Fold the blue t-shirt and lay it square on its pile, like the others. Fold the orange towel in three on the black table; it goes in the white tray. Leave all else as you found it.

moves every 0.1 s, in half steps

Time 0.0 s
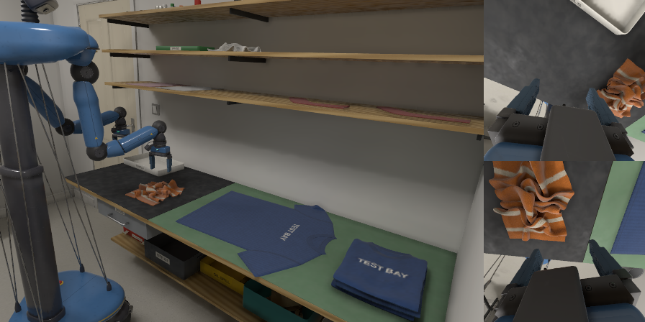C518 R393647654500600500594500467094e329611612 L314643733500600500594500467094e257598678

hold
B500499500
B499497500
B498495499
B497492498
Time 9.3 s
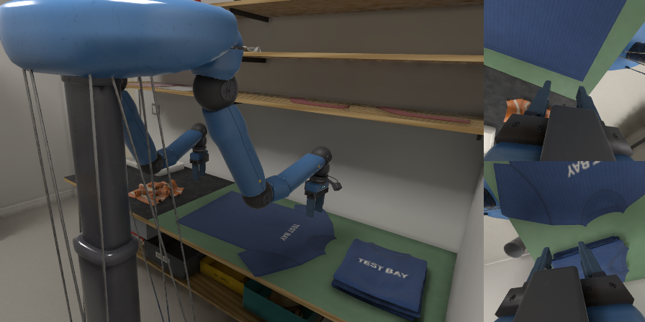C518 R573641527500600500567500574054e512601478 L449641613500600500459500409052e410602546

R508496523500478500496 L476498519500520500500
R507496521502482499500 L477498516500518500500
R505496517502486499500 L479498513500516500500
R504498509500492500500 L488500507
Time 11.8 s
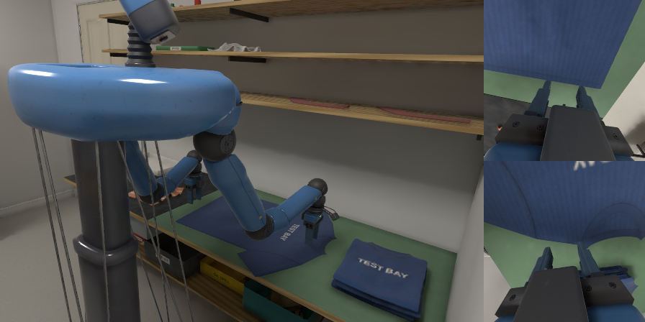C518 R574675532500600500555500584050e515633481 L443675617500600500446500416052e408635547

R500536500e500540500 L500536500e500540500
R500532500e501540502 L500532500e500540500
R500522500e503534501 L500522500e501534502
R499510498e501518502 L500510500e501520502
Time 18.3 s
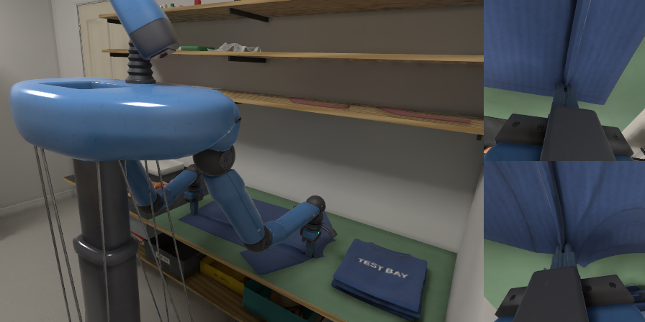C518 R575693532500600500554500584004e514643481 L443693617500600500445500416004e407645546

R500506500500500500503 L500506500500500500503
R500506500500500500495 L500506500500500500495
hold
hold
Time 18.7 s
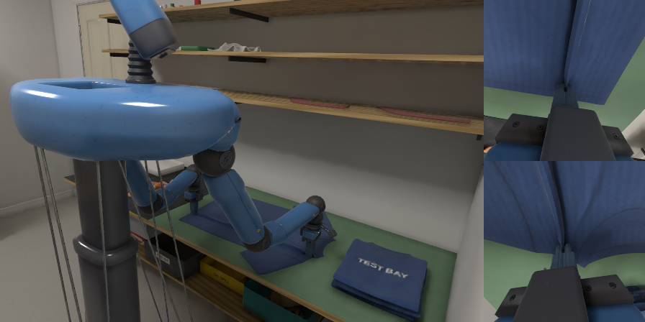C518 R575693532500600501554499584003e514643480 L443693617500600501445501416004e407645546

hold
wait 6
R500504500 L500504500
R500494500500500500500 L501494502
R500480500502500499500 L501482502504500498500
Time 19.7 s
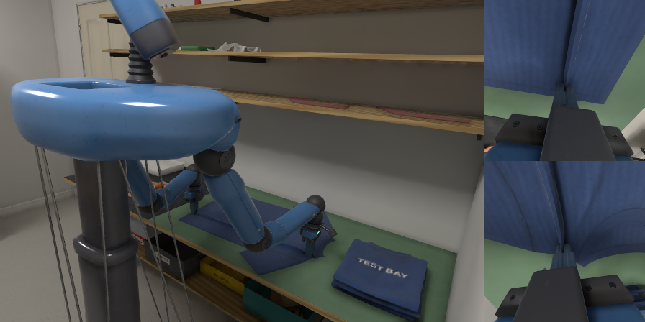C518 R575692532500600501554499584003e514643480 L443692617500600501445501416004e407645546

R503470501506500498500 L501472502505500496500
R503466501505500496500 L500466500505500496500
R501464502505500496500 L501464502506500498500
R501462502505500496500 L502462504506500498500
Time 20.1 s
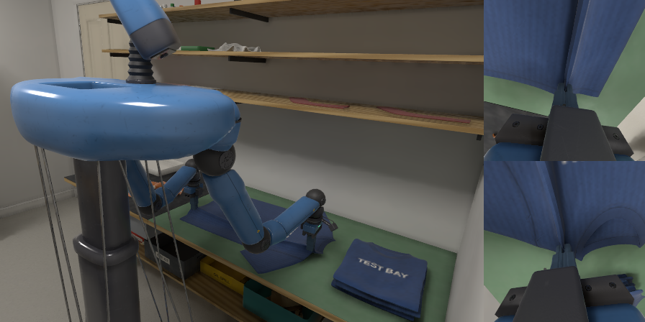C518 R575686533503600504554495584003e513643480 L443686618503600505445505416004e407646545

R503460501506500498500 L502460504505500496500
R503458503507500497500 L502458504507500495500
R504454505508500494500 L502456504508500494500
R504452505512500493500 L502452506512500493500
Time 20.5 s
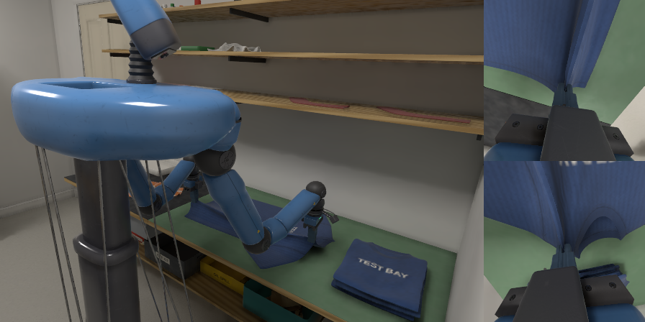C518 R576676533506599510554489584003e514643479 L444676619506599510446512417004e407646545

R504450505516500491500 L502450506514500492500
R506450504515500489500 L502450506515500489500
R507448506515500489500 L503448507515500489500
R505448507517500488500 L506448508515500489500
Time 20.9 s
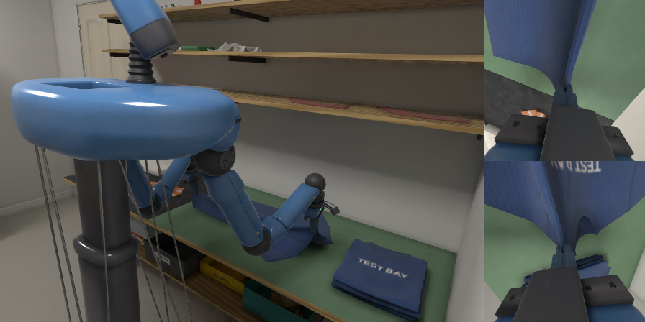C518 R577663535515596523552473581003e513644478 L445663620515596523447527419004e406646544

R505450507517500488500 L506448508517500488500
R505450507516500491500 L505448507518500490500
R505448507516500491500 L504448505516500491500
R505446507515500489500 L504448505515500489500
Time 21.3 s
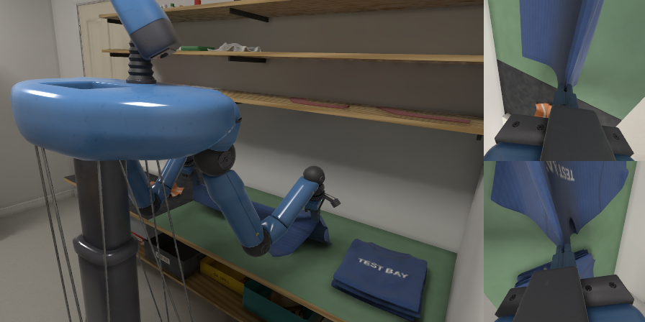C518 R578652536522591534549459577003e513644477 L446652622522591534450541424004e406647544

R504448505515500489500 L503448507515500489500
R504448505515500489500 L503448507515500489500
R504448505516500491500 L502446506515500489500
R504446505516500491500 L504446505516500491500
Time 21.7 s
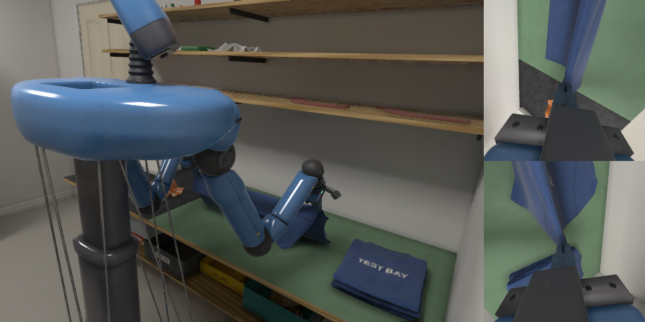C518 R579640538528585545546447571003e514644476 L446640623529585544454553429004e405646545

R504446505515500489500 L504446505516500491500
R504446505515500489500 L502446506515500489500
R504446505516500491500 L502448506515500489500
R504446505514500492500 L502448504514500492500
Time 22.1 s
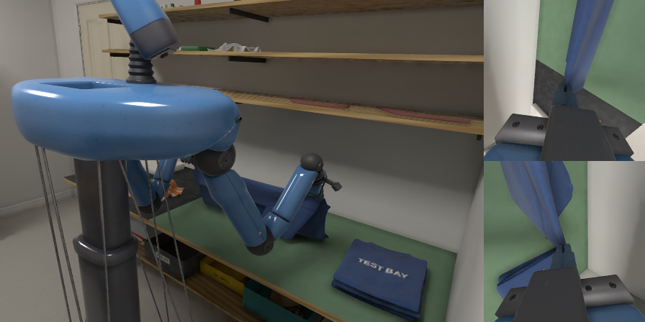C518 R580628539534577554542436564003e516643477 L447628624535577554458564436004e406645547

R502446504513500490500 L502446504514500492500
R501448502513500490500 L502446504513500490500
R501446502514500492500 L501446502515500489500
R501444502516500491500 L501446502516500491500
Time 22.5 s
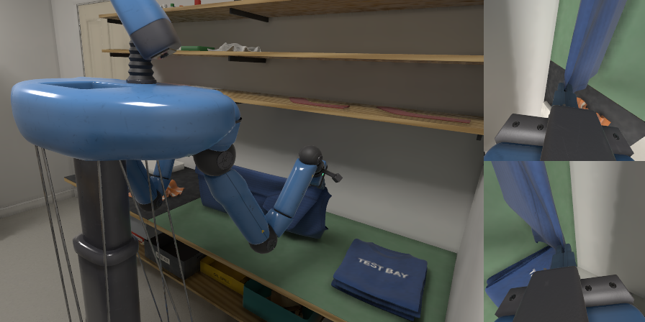C518 R580616539539568562537427557003e519642478 L448616625540568562463574443004e407644549

R503446501515500489500 L503446501514500492500
R503446501513500490500 L503446501513500490500
R501446502514500492500 L501446502513500490500
R501446502514500492500 L501446502514500492500
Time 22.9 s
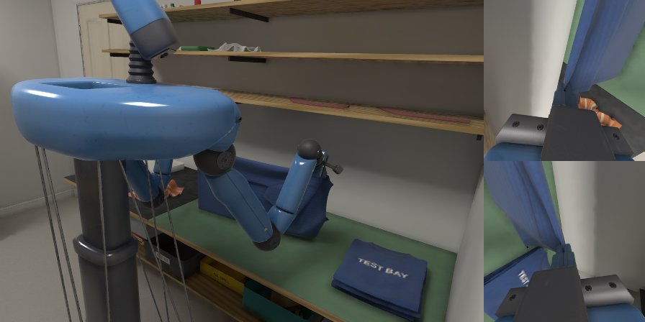C518 R580605540543560568532420550003e522640478 L448606625544560567467580450004e408642553

R501446502513500490500 L501444502514500492500
R503444501515500489500 L501444502515500489500
R503446501514500492500 L501446502515500489500
R500446500514500492500 L500446500514500492500
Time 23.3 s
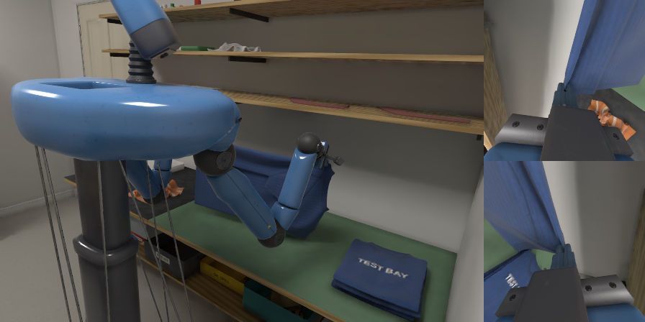C518 R581592540547548574526412540003e525637480 L448592626548547574474588460004e409640556

R500444500513500490500 L498446501514500492500
R500446500513500490500 L498444501513500490500
R500446500514500492500 L500446500513500490500
R500448500514500492500 L500448500514500492500
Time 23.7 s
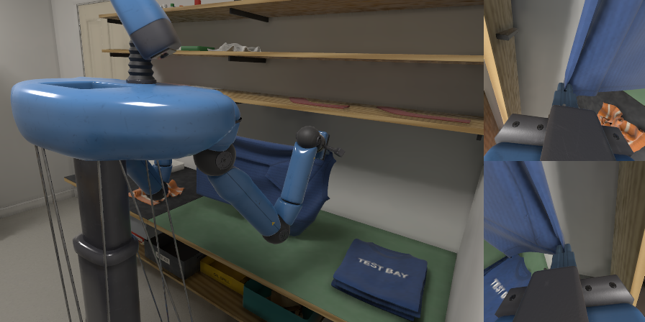C518 R581580540550537578520407531003e529634481 L449580626551537578480593470004e410636561

R499450498514500492500 L499450498514500492500
R499452498512500493500 L497452499512500493500
R499454498512500493500 L497456499512500493500
R499456498511500491500 L499456498511500491500
